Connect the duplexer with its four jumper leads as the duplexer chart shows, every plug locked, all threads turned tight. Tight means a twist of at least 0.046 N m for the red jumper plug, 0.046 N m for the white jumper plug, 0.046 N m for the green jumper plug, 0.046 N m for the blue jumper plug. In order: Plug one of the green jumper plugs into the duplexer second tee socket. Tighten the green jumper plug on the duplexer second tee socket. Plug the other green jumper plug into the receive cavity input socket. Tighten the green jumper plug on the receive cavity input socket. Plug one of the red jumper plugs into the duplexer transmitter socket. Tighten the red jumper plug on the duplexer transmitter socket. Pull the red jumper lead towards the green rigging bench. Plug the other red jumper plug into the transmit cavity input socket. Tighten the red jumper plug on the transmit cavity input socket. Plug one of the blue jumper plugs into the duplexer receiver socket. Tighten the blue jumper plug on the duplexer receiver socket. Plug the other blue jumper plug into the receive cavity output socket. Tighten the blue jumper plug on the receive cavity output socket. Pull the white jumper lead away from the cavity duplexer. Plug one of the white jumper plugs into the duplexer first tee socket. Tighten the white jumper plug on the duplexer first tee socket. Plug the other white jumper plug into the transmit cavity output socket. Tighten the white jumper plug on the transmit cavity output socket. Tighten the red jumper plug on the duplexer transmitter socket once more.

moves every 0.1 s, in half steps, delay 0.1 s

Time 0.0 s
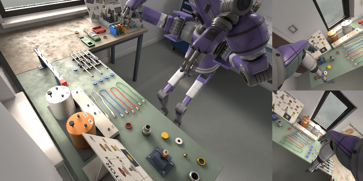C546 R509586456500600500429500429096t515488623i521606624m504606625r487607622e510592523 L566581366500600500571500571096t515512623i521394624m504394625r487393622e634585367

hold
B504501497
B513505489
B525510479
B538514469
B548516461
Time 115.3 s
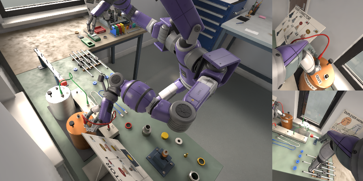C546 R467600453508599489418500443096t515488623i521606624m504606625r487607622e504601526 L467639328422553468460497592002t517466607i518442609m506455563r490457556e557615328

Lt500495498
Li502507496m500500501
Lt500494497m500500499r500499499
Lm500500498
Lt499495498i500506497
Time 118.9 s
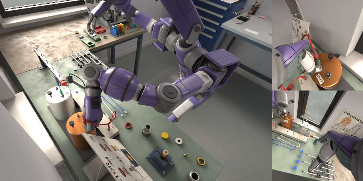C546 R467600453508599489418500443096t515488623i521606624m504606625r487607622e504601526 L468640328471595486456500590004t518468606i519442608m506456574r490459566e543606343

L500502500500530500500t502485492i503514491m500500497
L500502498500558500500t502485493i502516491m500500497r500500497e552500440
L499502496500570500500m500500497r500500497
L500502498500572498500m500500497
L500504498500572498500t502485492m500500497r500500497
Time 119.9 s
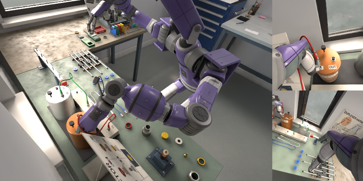C546 R467600453508599489418500443096t515488623i521606624m504606625r487607622e504600526 L467641328473595517555501584002t518466606i518442608m506456565r490459558e567608321

L498504500502544500500m500499498r500499499
Le507498497
hold
hold
Lr499499500
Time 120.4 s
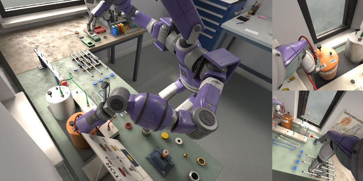C546 R467600453508599489418500443096t515488623i521606624m504606625r487607622e504600526 L467641328479594525579501562002t518466606i518442608m506455562r490458556e570609319

Lt501488494i503512493m500500503r500500502
Lt500497498i501502497m500501506r500501505
Lt499504501i499494499m500501510r500503509
Lt499506502i495492500m500501509r500502508
Lt500506503i497493501
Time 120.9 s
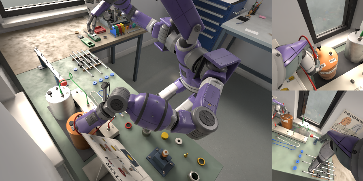C546 R467600453508599489418500443096t515488623i521606624m504606625r487607622e504600526 L467641328479594526579501562004t518468606i520439607m506457570r490460563e570609319

Lt500503500i498497501
Lt500500499i499500500
L500498500500496500500
L502496500500474500500
L502494500500450500500
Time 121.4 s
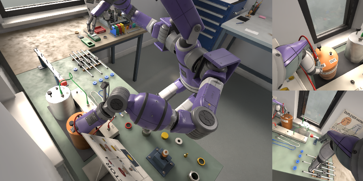C546 R467600453508599489418500443096t515488623i521606624m504606625r487607622e504600526 L467641328478594524573500568010t518471607i517435608m506457574r490460566e570609319

L502496502498438500500
L502498502498436500500
L500500502500438500500e456488526
L500500502500438500500
L502500502500436498500
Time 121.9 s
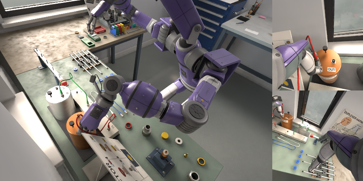C546 R467600453508599489418500443096t515488623i521606624m504606625r487607622e504600526 L467640328468594508523500597010t518471607i517435608m506457574r490460566e560607326

L502500502498440498500
L500500502498462500500
hold
hold
L500500500500500498500
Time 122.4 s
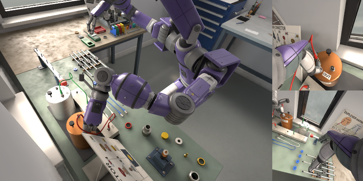C546 R467600453508599489418500443096t515488623i521606624m504606625r487607622e504600526 L467640328467594498495501600010t518471607i518435608m506457574r490460566e553607331

hold
hold
L502500500t500497500i500503500
Lt500495500i501505500
L502502500502500500500
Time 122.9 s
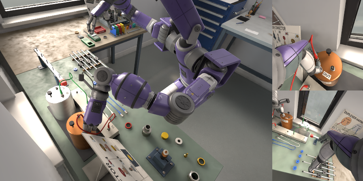C546 R467600453508599489418500443096t515488623i521606624m504606625r487607622e504600526 L468640328468595498495501600007t518469607i518438608m507457574r490460566e553607332

Lt500497500i501505500
Lt500501500i500503500
L500500500500504500500t501497497i501506497m500500499r500500499
L498502500500526500500t501489494i502512493m500500497r500500497e524498480
L498504500500550500500t502483491i504516490
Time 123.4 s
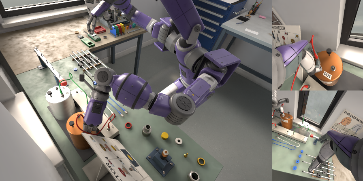C546 R467600453508599489418500443096t515488623i521606624m504606625r487607622e504600526 L468641328468595501503500600002t518466605i518441607m507457573r490460565e555607330

L498502500500562500500i503516491m500500497r500500497
L498502500500564500500m500500497r500500497
L496502499500564502500m500500497e546502470
L496502501502562500500t500484491i503516491m500500497r500500497
L496502501502562500500m500500497r500499497
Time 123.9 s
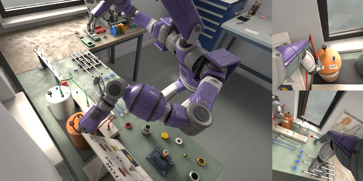C546 R467600453508599489418500443096t515488623i521606624m504606625r487607622e504600526 L468641328472595517553500585001t521466606i519441607m507457569r490460561e566608322

L495502503500558500500
L497502504500538500500i503517490m500500497r500499498
hold
Li503517490m500499498r500499498
L500502502
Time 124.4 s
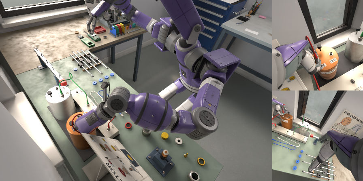C546 R467600453508599489418500443096t515488623i521606624m504606625r487607622e504600526 L467641328480595525579500562001t521465606i520442608m507457565r490458557e570609319

hold
Lm500499499r500499499
Lr500499500
Lt498490494i501511493m500500502r500500502
Lt497500498i499501498m500502507r500501505
Lt497507501i499493500m500501507r500503509
Lt497508501i499492500m500500506r500502508
Lt498508502i499491500m500500502
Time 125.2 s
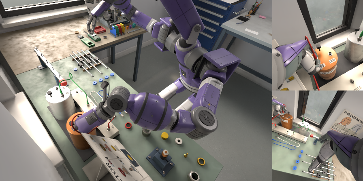C546 R467600453508599489418500443096t515488623i521606624m504606625r487607622e504600526 L467641329480595526579500562003t519466606i518440607m507457569r490459560e570609319

Lt499504500i499496500m500500504
L500500500500500500500t500501499i500499500r500500501
L500500500t500499499i500501500
hold
hold
hold
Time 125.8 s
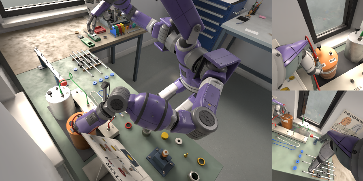C546 R467600453508599489418500443096t515488623i521606624m504606625r487607622e504600526 L467641328480595526579500562013t517473606i517433607m507456574r490460566e570609319

Rm500499500
Ri498500500m500485500r500492501
Ri496500500m500453485r500462496
Ri495500500m501445465r502437471
Rm502457453r502445450
Ri498500500m502481463r503471453
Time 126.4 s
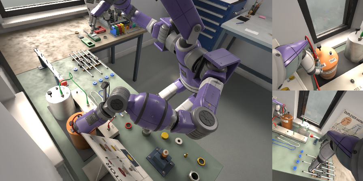C546 R467600453508599489418500443077t515488623i517605624m505554602r488554607e504600526 L467641328480595526579500562013t517473606i517433607m507456574r490460566e570609319

Rr501495472
hold
Rr500501495
Rt500505501i500495501 L504496499500492500500
Rt500511501i500489501 L511490498500476500500
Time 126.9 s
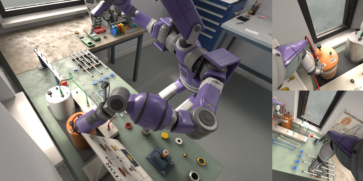C546 R467600453508599489418500443071t515488623i516605624m506543574r490540567e504600526 L468641328480595526578500562013t517473606i517433607m507456574r490460566e570609319

Rt500512501i500489501 L516484499500464500500
Rt500511500i499488496 L522482502500460500500e502482498
R506510489502512500500t500510494i499487487 L525482509500468500500
R516526468506530503500t500512487i501486483 L530486516500484498500
R523538453508544503500t500512484i501489487 L535486521500500498500
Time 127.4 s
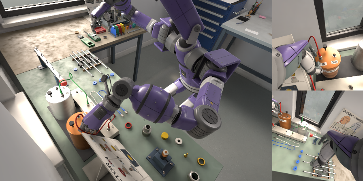C546 R468601451507599489414500448042t515506622i515583617m506543574r490540566e503601525 L473636329473594518556500583013t517473606i517433607m507456574r490460566e571606319

R526542448509552504500t501509487i502490494 L538484525500512500500
R529542444509554504500t501511493i501490499e459482435 L544480526500520500500e520496491
R527542444510554502500t501509497i501495499e463464428 L551474524498524498500e548488482
R526544446510554500500t500505499i500495500e468454423 L560466515499528496500
R529546444510554500500i500497500e476436410 L568458505497528495500
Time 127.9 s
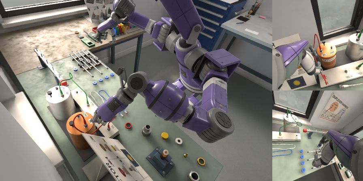C546 R474613437501600497400500495019t517523606i517569608m506543574r490540566e494596511 L485631336476595521568501573013t517473606i517433607m507456574r490460566e580605315

R529544442510554500500e487422408 L571454493497524495500
R526542446511554498500t500501500e496422400 L570452486495524495500
R526544446509556498500t501504500e502434392 L572448483493524493500
R526544446509554496500t501500500i500499500e508448392 L573446479493522493500
R526544446509554494500t501503499i501495498m500500498r500500499e514460391 L575446477493522495500
